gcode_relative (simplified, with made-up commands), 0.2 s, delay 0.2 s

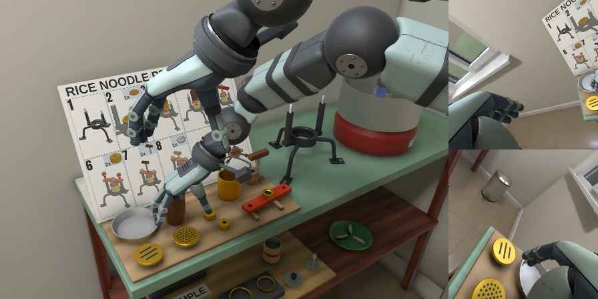R 623 -216 76, 0 1 -100, 82 58 0, 81, tips 13 -11 103, 20 89 104, 5 90 105, -9 34 56. L 538 -46 355, 0 0 -100, -100 0 0, 81, tips 13 10 103, 18 -89 104, 3 -89 105, -11 -90 102. Base. Camera 368 321 582, 26 -81 -52, -95 -32 2

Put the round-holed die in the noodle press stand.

T1 G91 G1 X0.5 Y-1.3 Z-8.9 A-0.4 B-0.3 C-0.5 S77.8
T1 M100 (thumb) 0.1 5.7 0.9
T1 M100 (index) -0.1 -8.0 1.0
T1 M100 (middle) 0.0 -6.0 0.0
